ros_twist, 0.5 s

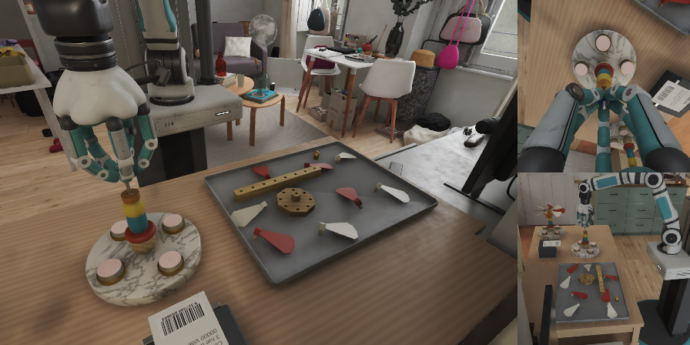R 561 -234 200, 0 0 -100, 84 -54 0, 13, tips 0 -15 146, 14 -4 146, 9 12 146, -8 12 145, -14 -5 146. Base. Camera 959 -259 431, -68 47 -56, 55 83 3

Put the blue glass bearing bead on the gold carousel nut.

twist: {linear: {x: 0.000, y: 0.000, z: -0.024}, angular: {x: 0.00, y: 0.00, z: 0.00}}
gripper: {position: 0.000}
thumb: {thumb_x: 0.000, thumb_y: 0.000, thumb_z: 0.000}
index: {index_x: -0.001, index_y: -0.003, index_z: 0.000}
middle: {middle_x: 0.000, middle_y: 0.000, middle_z: 0.000}
ring: {ring_x: -0.001, ring_y: 0.002, ring_z: 0.003}
little: {little_x: -0.001, little_y: 0.002, little_z: 0.000}
cmd_vel: {linear: {x: 0.000, y: 0.000}, angular: {z: 0.000}}
